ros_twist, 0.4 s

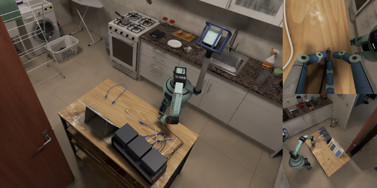R 411 112 25, -26 -60 -75, -91 41 -2, 19, tips 0 -18 145, 15 9 144, -15 9 144. Base. Camera 1480 641 1574, -56 -41 -72, -64 77 6

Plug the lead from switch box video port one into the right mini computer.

twist: {linear: {x: 0.000, y: 0.000, z: -0.017}, angular: {x: 0.00, y: 0.00, z: 0.00}}
gripper: {position: 0.031}
thumb: {thumb_x: 0.000, thumb_y: -0.005, thumb_z: 0.002}
index: {index_x: 0.004, index_y: 0.002, index_z: 0.002}
middle: {middle_x: -0.010, middle_y: 0.005, middle_z: 0.003}
cmd_vel: {linear: {x: 0.000, y: 0.000}, angular: {z: 0.000}}
